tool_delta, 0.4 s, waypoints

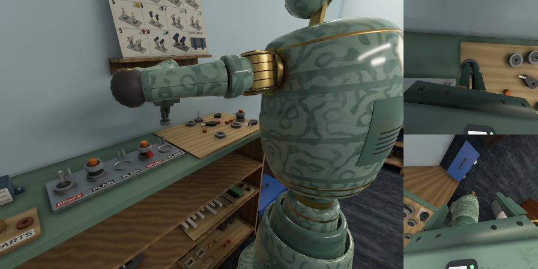R 531 193 1095, 0 100 -1, 99 0 11, 110. L -172 264 826, -20 93 30, 84 1 54, 7. Base. Camera 371, -1 40 92, 100 2 0

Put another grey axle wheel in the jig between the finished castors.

R500500500 L432383445500506500493 B500500500
